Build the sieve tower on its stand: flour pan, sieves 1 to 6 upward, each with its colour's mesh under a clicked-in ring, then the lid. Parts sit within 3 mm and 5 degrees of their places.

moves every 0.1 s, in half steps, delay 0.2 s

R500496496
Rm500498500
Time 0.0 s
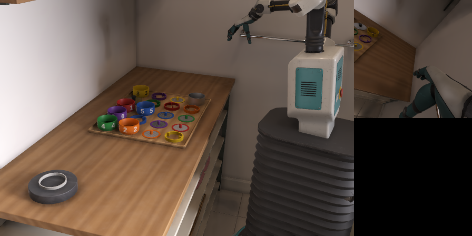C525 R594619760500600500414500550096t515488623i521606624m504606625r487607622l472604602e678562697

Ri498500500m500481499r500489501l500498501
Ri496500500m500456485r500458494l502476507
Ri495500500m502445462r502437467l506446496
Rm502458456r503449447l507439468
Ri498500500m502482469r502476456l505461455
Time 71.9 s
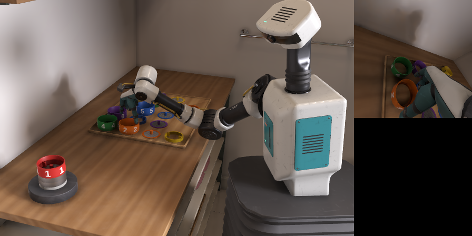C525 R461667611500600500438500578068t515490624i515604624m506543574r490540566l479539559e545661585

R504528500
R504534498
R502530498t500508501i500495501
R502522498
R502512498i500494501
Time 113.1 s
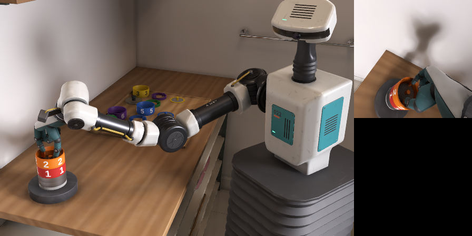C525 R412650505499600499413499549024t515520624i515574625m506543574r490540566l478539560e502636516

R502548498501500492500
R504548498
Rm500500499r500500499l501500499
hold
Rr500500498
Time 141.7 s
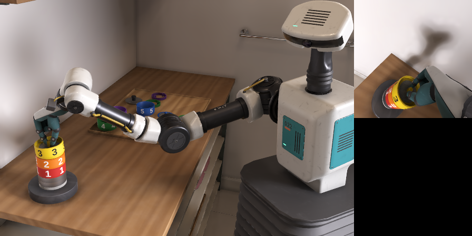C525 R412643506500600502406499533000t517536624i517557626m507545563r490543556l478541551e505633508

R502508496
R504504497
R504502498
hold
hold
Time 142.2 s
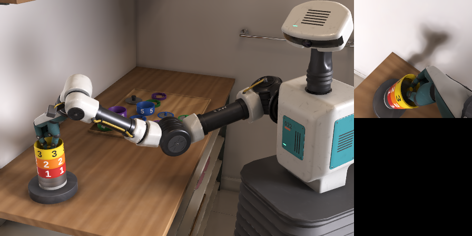C525 R412646506499600502406499533000t517536624i517558626m507545563r490543556l478541551e506635508

R502498500t501507498i501493498
R502496500t500499500i500499500
R504494500t500498500i500502500
R504492498t500496500i499504500
R504482498t500490500i499510500m500500502r500499502l500499501
R504468498t499491500i499510500m500497504r500497503l500498505
R504454500t499494500i499506500m500499507r500498506
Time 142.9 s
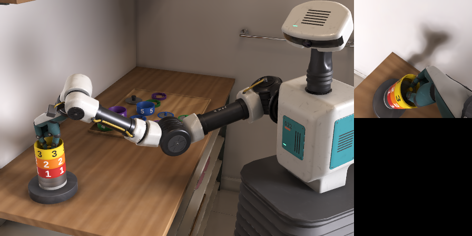C525 R412645506500600502406499533005t517533624i516561626m507545563r490543556l478541551e506634508

R502448500500492500500t499498500m500500506r500499504
R502464498500454500500m500500506
R504486500500414498500m500500502r500500502l501500502
R504496502502394498500m499500502
R502494500500390498500t499506500i500493500m499501503r500500504l501500504
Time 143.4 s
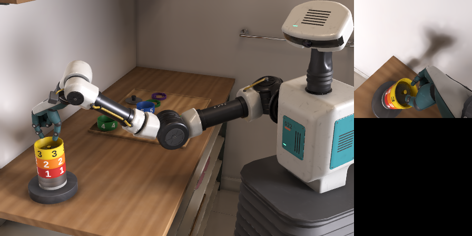C525 R412636505500600502401500510016t516525625i515569626m507543571r490541561l478539556e503631512

R502494498498398498500
R504494498498412500500i500493500l500500502
R515490508498424500500t500505500i500495500
R542476533498444500500t501503499i501495499
R566474556498462500500t500502500i500498500
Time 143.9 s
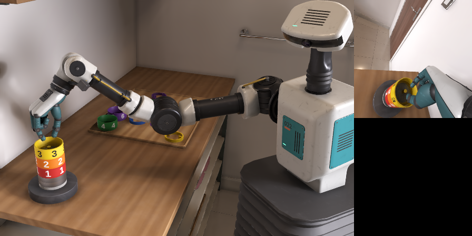C525 R412636506500600502431502427007t515531625i515562626m506544574r490541566l479539560e499619523

R580490570498468500500t500502500
R582514572498468500500i500501500
R578542568500468498500
R569562559500468498500
R562578550498468498500
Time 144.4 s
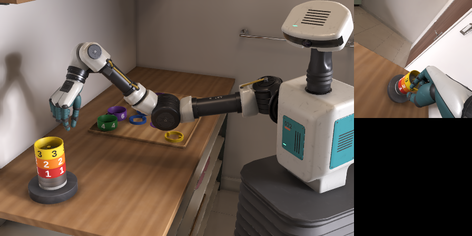C525 R430636522498600501462500408002t515534624i516559626m506544575r490541566l479539560e504633545

R555588545498470498500
R549594540500470496500
R542586535500472498500
R533566526498480498500
R522542517498488498500
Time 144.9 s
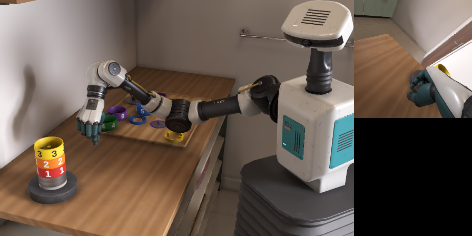C525 R443656533499600501487501401002t515535624i516559625m506544575r490541566l479539560e514643564

R513524508
R508512503
hold
hold
hold
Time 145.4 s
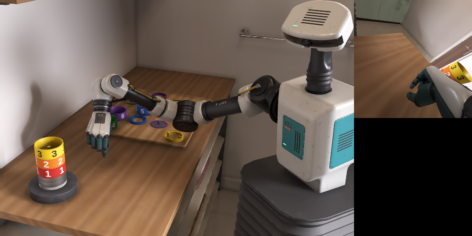C525 R448668538500600500498500400002t515535624i516559625m506544575r490541566l479539560e520647571

B500500498
B499502489
B497505476
B495509461
B494511450
B493513440
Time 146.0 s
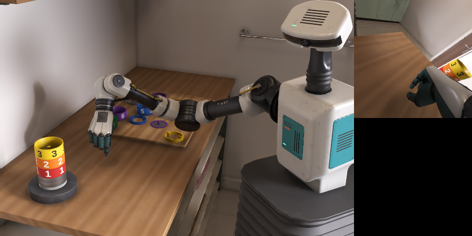C525 R452668545501600500493500400002t515535624i516559625m506544575r490541566l479539560e527647576

B492515432
B492516428
B492516427
B492515431
B493513437
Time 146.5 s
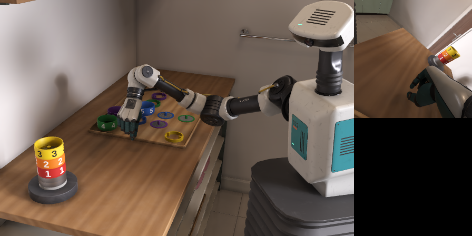C525 R476668577500600500469500405002t515535624i516559625m506544575r490541566l479539560e557647589

B494512444
B495509455
B496507468
B498504482
R500498498502500500500
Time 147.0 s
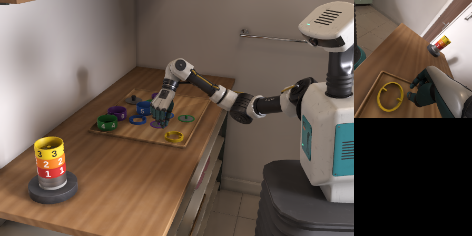C525 R502668599500600500449500414002t515535624i516559625m506544575r490541566l479539560e581647593

hold
R502496498
hold
R504494497
hold
